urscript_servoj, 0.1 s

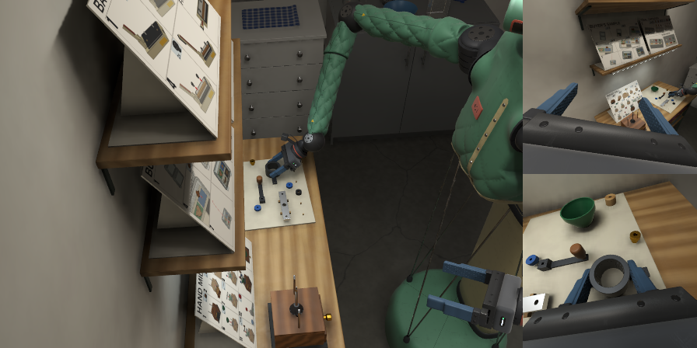R joints 76 59 -123 109 -8 -48 -68, 742 -369 35, 80 0 -60, 0 -100 0, 62. L joints 1 54 54 122 105 -75 143, 528 610 684, 82 -55 -16, -57 -74 -35, 110. Torso joints 895. Base. Camera 862 1073 1495, -4 -70 -72, -99 10 -5
servoj([1.3257, 1.0248, -2.1526, 1.9011, -0.1482, -0.8368, -1.1800]) # right
rq_move(112) # right
servoj([0.0207, 0.9342, 0.9467, 2.1251, 1.8239, -1.3057, 2.5045]) # left
rq_move(0) # left
set_torso([0.895])
set_base([0.000, 0.000, 0.0000])

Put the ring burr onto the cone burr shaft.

servoj([1.3306, 1.0280, -2.1536, 1.9066, -0.1427, -0.8377, -1.1860]) # right
rq_move(135) # right
set_base([0.000, 0.000, 0.0001])
